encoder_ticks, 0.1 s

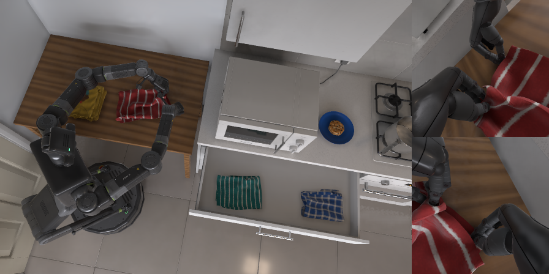R joints 97 0 -97 47 87 -55 49, 656 86 795, -26 27 -93, 96 13 -23, 0, tips 16 45 123, 24 49 125, 6 46 124, -10 43 56, -22 42 51. L joints 87 37 -71 65 94 -62 -30, 662 204 828, 0 0 -100, -62 78 0, 1, tips 17 -37 125, 21 -54 127, 4 -51 127, -13 -47 122, -27 -49 110. Torso joints 181. Base. Camera 349 -611 2441, 22 26 -94, 84 -55 5
3148,2046,947,2585,3035,1421,2610,0,16,45,123,24,49,125,6,46,124,-10,43,56,-22,42,51,3040,2471,1235,2786,3116,1338,1710,1,17,-37,125,21,-54,127,4,-51,127,-13,-47,122,-27,-49,110,181,0,0,2048

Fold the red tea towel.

3153,2076,941,2642,3022,1423,2642,0,20,78,105,18,32,116,4,32,115,-10,43,56,-21,42,51,3040,2471,1235,2785,3116,1338,1709,0,15,-44,123,20,-49,125,4,-48,125,-13,-47,122,-28,-50,109,181,0,0,2048
